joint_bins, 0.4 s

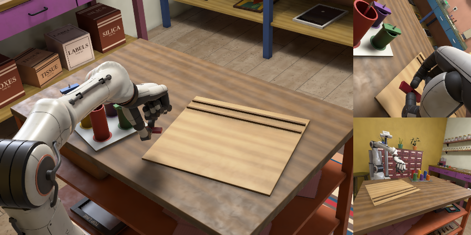R joints -23 -18 126 -31 39 1, 507 148 94, 14 -18 -97, 92 38 6, 3, tips 24 49 154, 26 82 156, 9 64 89, -14 61 79, -31 60 72. Torso joints 351. Base. Camera -312 -599 902, 64 51 -57, 57 -82 -10

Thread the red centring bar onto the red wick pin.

117 136 108 182 133 46 0 128 128 128 128 128 128 128 128 128 128 128 128 128 128 128 128 128 128 128
